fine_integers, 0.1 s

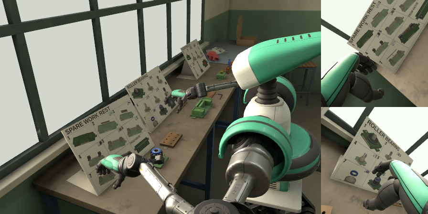R 535 -359 147, 40 -12 -91, 88 -23 42, 69, tips 15 4 124, 24 89 126, 7 89 125, -10 40 66, -21 39 59. L 496 283 148, 42 6 -91, -80 49 -34, 52, tips 15 -14 124, 21 -80 126, 4 -80 125, -12 -81 122, -27 -82 110. Base. Camera -14 896 782, 40 -81 -42, -90 -43 -3
53505,-35863,14689,21985,16857,3515,6930,1509,444,12447,2384,8870,12554,652,8879,12540,-987,4029,6565,-2137,3896,5944,49607,28261,14791,-13881,23503,-2323,5159,1451,-1365,12418,2083,-8043,12574,384,-8005,12496,-1242,-8086,12166,-2713,-8239,10962,0,0,0

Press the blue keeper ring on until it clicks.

done
